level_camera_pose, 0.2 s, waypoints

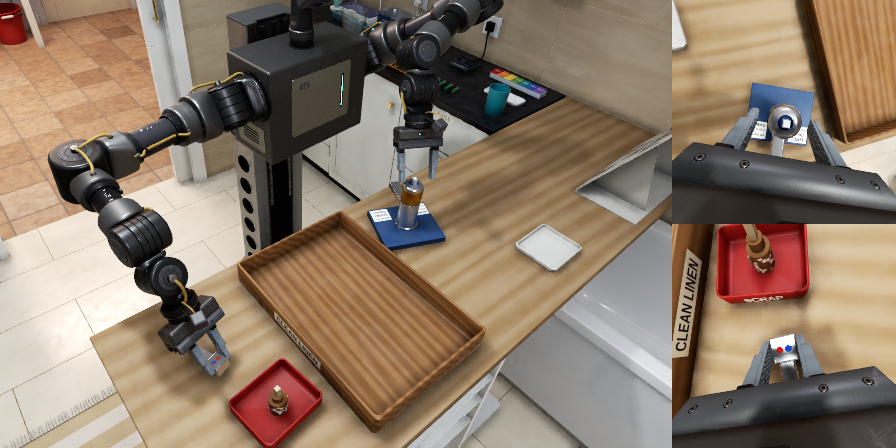R -194 839 518, 42 87 -27, -55 1 -83, 33. L 236 699 966, 8 92 -37, -98 0 -22, 68. Base. Camera 1728, 3 67 74, 100 -5 0
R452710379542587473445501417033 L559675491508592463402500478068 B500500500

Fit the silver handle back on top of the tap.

R455699384541587472443501418000 L564667497510593463404499472108
